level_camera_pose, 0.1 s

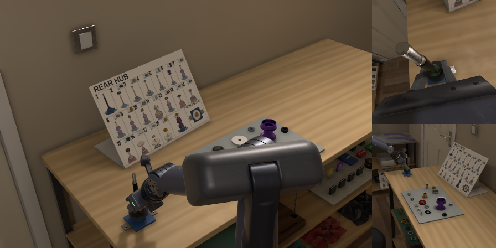R -172 872 939, -43 77 47, 74 1 67, 40. Base. Camera 938, -2 54 84, 100 4 0
R457718485457577547574501567040 B500500500

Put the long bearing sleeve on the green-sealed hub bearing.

R459715482
